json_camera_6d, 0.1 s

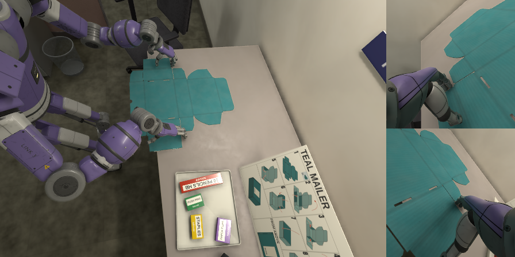R -124 50 845, -18 61 77, 89 -24 40, 96, tips 15 -36 106, 21 128 108, 4 129 109, -13 131 104. L -155 -353 1014, -30 37 88, -93 11 -36, 67, tips 15 -5 125, 21 -86 125, 4 -88 125, -12 -89 122. Base. Camera 810, 9 -41 -91
{"right": {"position": [-0.124, 0.050, 0.845], "rotation": [-0.428, -0.757, 0.494, 0.886, -0.242, 0.396], "gripper": 0.096, "thumb": [0.015, -0.036, 0.106], "index": [0.021, 0.128, 0.108], "middle": [0.004, 0.129, 0.109], "ring": [-0.013, 0.131, 0.104]}, "left": {"position": [-0.155, -0.353, 1.014], "rotation": [0.227, 0.922, -0.315, -0.927, 0.105, -0.359], "gripper": 0.067, "thumb": [0.015, -0.005, 0.125], "index": [0.021, -0.086, 0.125], "middle": [0.004, -0.088, 0.125], "ring": [-0.012, -0.089, 0.122]}, "base": [0.000, 0.000, 0.000]}

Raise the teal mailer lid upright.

{"right": {"position": [-0.125, 0.021, 0.832], "rotation": [-0.493, -0.725, 0.481, 0.858, -0.315, 0.405], "gripper": 0.096, "thumb": [0.015, -0.036, 0.106], "index": [0.021, 0.128, 0.108], "middle": [0.005, 0.129, 0.109], "ring": [-0.013, 0.131, 0.104]}, "left": {"position": [-0.149, -0.363, 0.996], "rotation": [0.346, 0.856, -0.384, -0.881, 0.155, -0.447], "gripper": 0.066, "thumb": [0.015, -0.006, 0.124], "index": [0.021, -0.085, 0.126], "middle": [0.004, -0.088, 0.125], "ring": [-0.012, -0.089, 0.122]}, "base": [0.000, 0.000, 0.000]}
